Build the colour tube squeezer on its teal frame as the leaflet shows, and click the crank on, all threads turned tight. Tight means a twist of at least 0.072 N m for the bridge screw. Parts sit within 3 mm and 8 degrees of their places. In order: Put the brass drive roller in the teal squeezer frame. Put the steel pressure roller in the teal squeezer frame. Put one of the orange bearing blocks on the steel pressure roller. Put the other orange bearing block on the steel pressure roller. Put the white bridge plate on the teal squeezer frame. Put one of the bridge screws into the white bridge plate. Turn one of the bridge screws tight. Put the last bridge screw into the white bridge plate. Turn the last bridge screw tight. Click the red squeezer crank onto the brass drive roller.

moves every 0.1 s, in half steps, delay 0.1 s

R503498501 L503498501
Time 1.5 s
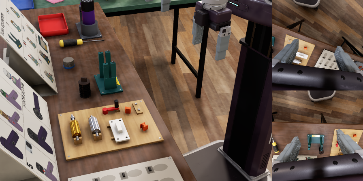C535 R517621547500600500548500412094e545507576 L550626476499600500547500412094e582510496

B503503497
L501498502 B511512488
B522523477
B532532467
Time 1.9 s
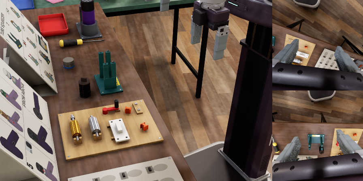C535 R516621546499600499546499411094e545507574 L547625475499600499545500411094e580510494

B538537461
R495502491 B541540458
B539539459
B533534465
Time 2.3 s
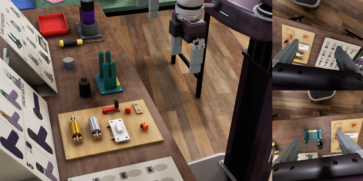C535 R507621532500600500535500406094e539507560 L529626458499600500535500406094e566510476

B525525474
B514514485
hold
hold
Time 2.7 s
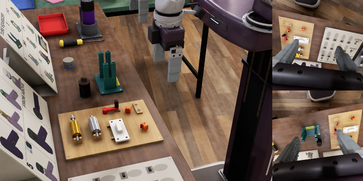C535 R501621527500600500529500404094e535507551 L518626450499600500529500404094e555510465

hold
hold
hold
hold
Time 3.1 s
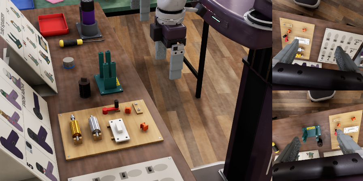C535 R502621528499600500529500404094e535507550 L519626452499600500529500404094e554510465

hold
hold
hold
R503504503 L503504503
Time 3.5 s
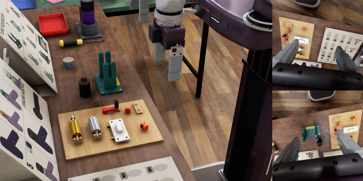C535 R502621528500600500529500404094e535507550 L519626451499600500529500404094e554510465

R500518500e497518499 L500518500e497518499
R499532498e500534500 L500532500e500534500
R500536500e503540503 L502536499e505540502
R503528501e503532503 L503528501e503532501
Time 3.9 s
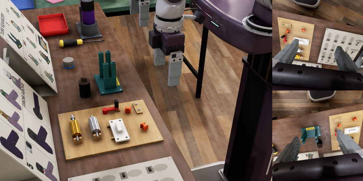C535 R501627527500600500529500404094e534511550 L519631451499600500529500404094e554514465

R503512503e503516501 L503512501e503516501
hold
hold
L501500502
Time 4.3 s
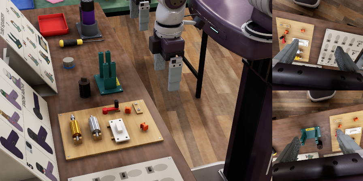C535 R502629528499600500529500404094e535515551 L519634451499600500529500404094e555518465

hold
R502500499500498500460 L502498499
R494508489501492502460 L508498487
R482518474502482506460 L511498473
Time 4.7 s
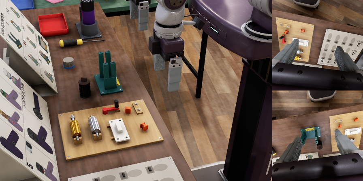C535 R501629527499600500530500405070e535515550 L519634451499600500529500404094e554518465

R466532453505466509484 L512500464
R451544435506454511500 L513500459
R444552427507446513500 L513498459
R443554423505444513500 L512498464
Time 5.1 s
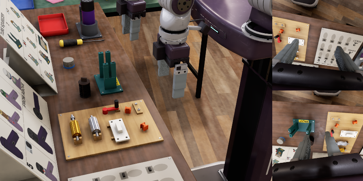C535 R493637516493600503554506416039e528521541 L521634443499600500529500404094e555519461

R443552423505444515500 L513498466
R443552423505444515500 L515498465
R442552421505444515500 L514498463
R442552421505444515500 L512498464
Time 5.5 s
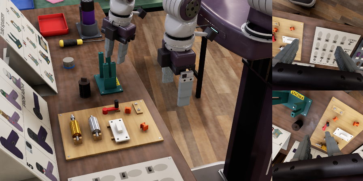C535 R481649499483598503582516445039e520534528 L524634435499600500529500404094e557519457

R441552419505442515500 L512498464
R439552420504442516500 L512498464
R442552421504444516500 L512498464
R442552421505444515500 L513498466
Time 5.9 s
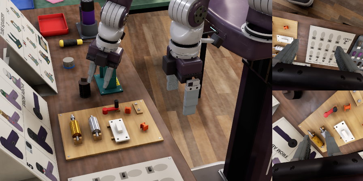C535 R468661482473596499595526484039e515550517 L526634426499600500529500404094e558520453

R442554421505442515500 L510498480
R446556426503444514500 L504498494
R461558446501460510500
R480552473500482506500 L501498504500500500500
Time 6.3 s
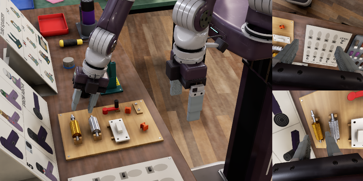C535 R457673465467594491591534523039e510570510 L527634422499600500529500404094e559520450

R492532490
R497510499497498503500
hold
hold
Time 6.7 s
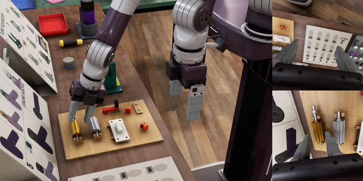C535 R455679463466593490589536527039e510580509 L527634422499600500529500404094e559520450

hold
hold
L501496504
R503496503
L502496506
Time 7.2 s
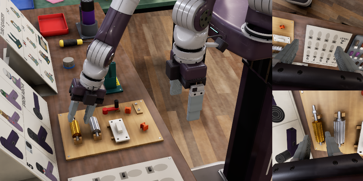C535 R455679463465593489589536527039e509580509 L527634422499600500529500404094e559520450

hold
R501498504
L501498502
R499510503
R492534501500502500500
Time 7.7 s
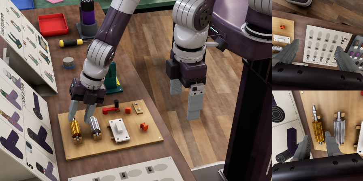C535 R455679463465593489589536527039e509579509 L527634422499600500529500404094e559520450

R485548499
R484548497
R489534500
R496514501
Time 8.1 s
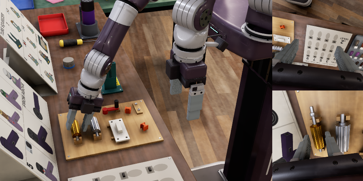C535 R453688462466593490590536526039e509591509 L527634422499600500529500404094e559520450

hold
hold
hold
R501498502500500500461
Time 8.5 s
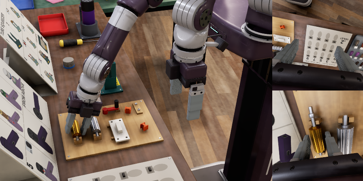C535 R452690462465593490589536526039e509594510 L527634422499600500529500404094e559520450

hold
hold
hold
R501486504
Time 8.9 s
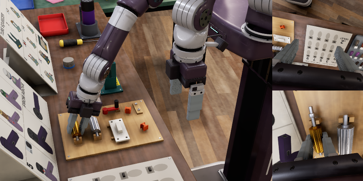C535 R452690462465593490589536526027e509594510 L527634422499600500529500404094e559520450

R501464504
R502438512
R513420536501500496500
R520420563503500490500
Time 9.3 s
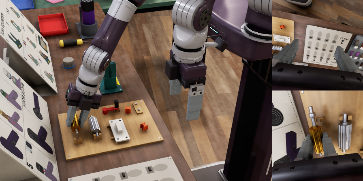C535 R452682464465593489589536526027e508586510 L527634422499600500529500404094e559520450

R526432584504500488500
R528450596505502485500
R530454602505500485500
R529456600505500485500
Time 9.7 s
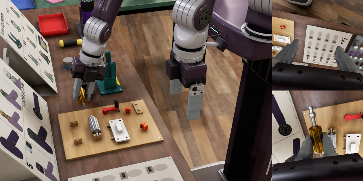C535 R457669481473596492592528527027e506564517 L527634422499600500529500404094e559520450

R530456602505500485500
R530460602505500485500
R533466603505500485500
R534476607505502485500
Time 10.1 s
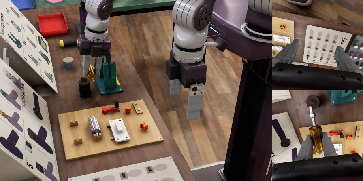C535 R463661502483598494594518528027e506549528 L527634422499600500529500404094e559520450

R533486609505502483500
R533494609505500483500
R532498607505500485500
R529506592504500488500
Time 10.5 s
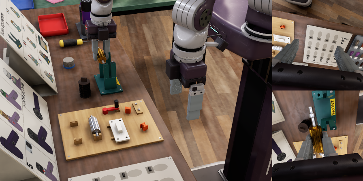C535 R469659525494600497596507528027e504541540 L527634422499600500529500404094e559520450

R522522560504500492500
R511528532
R507516513501500497500
hold
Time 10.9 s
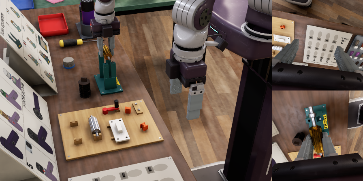C535 R472664536499600499596501528027e501542547 L527634423499600500529500404094e559520450

hold
hold
hold
R501506504
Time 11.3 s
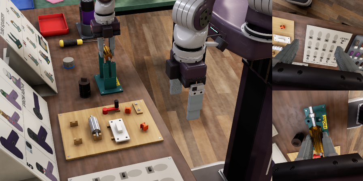C535 R473664536499600499596501528027e500543547 L527634423499600500529500404094e559520450

R500514506503500501500
R499514504
R501508502500500500500
R504504499
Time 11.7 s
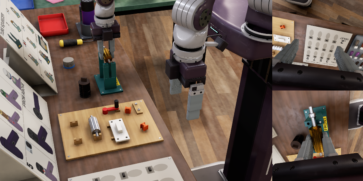C535 R472667537499600500596501528027e499545546 L527634422499600500529500404094e559520450

R503502497
R504504499
R503506501
hold
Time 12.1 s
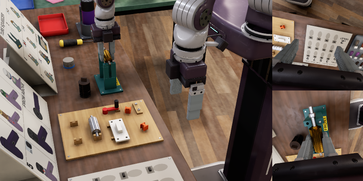C535 R473668536499600500596501528027e499546546 L527634423499600500529500404094e559520450

hold
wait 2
R503498501
R503508501
R503528501
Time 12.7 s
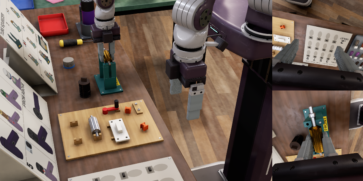C535 R472668537499600500596501528027e498547546 L527634423499600500529500404094e559520450

R501544502
R503548501
R503542501
R503530501
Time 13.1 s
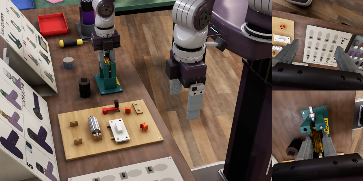C535 R472677537500600500596500528027e495554545 L527634422499600500529500404094e559520450

R501516502
hold
hold
hold
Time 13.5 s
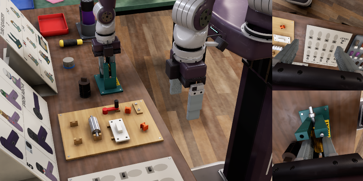C535 R472682537499600500596501528027e494558544 L527634423499600500529500404094e559520450

R503500501500500500512
hold
hold
hold
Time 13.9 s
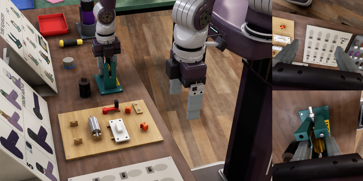C535 R473682537499600500596501528039e494559544 L527634422499600500529500404094e559520450

R501482502
R501454502
R502426499
R502406499
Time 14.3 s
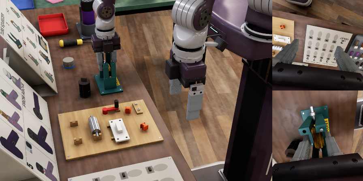C535 R472676537499600500596501528039e495555545 L527634422499600500529500404094e559520450

R500414477
R497442439499500503500
R493474409
R492496395499498503500
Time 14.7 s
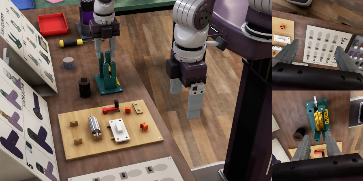C535 R472661528497600499596503528039e502542543 L528634423499600500529500404094e559520450

R491508393499498504500
R494516394498500505500
R496522395496500506500
R495526396
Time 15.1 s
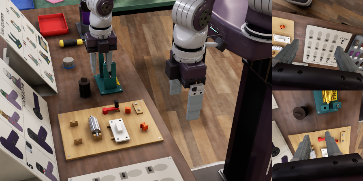C535 R470663505494600499596505528039e505547530 L527634422499600500529500404094e559520450

R495528396497500503500
R494530394496500506500
R493530396496498506500
R493532398496498506500
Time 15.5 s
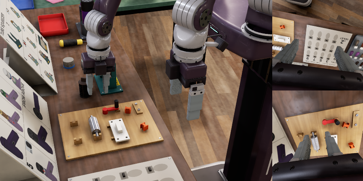C535 R469669482492600498595509529039e507559518 L527634422499600500529500404094e559520450

R496540417
R500548451497500503500
R501542478
hold
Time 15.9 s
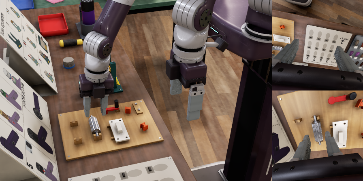C535 R468678467490599498595511529039e509575510 L527634422499600500529500404094e559520451

R500504500
hold
hold
R499524503
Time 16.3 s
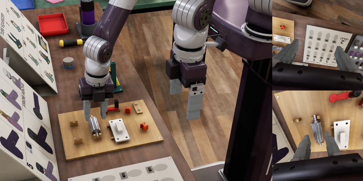C535 R468679467489599497595511529039e509578509 L527634422499600500529500404094e559520450

R496550501
R494554502
R496542501
R499524503
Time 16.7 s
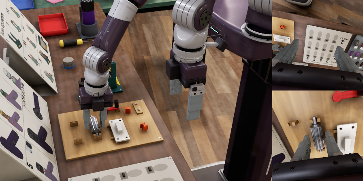C535 R467689466489599497595511529039e509587509 L527634422499600500529500404094e559520450

hold
hold
hold
R501498502500502500461
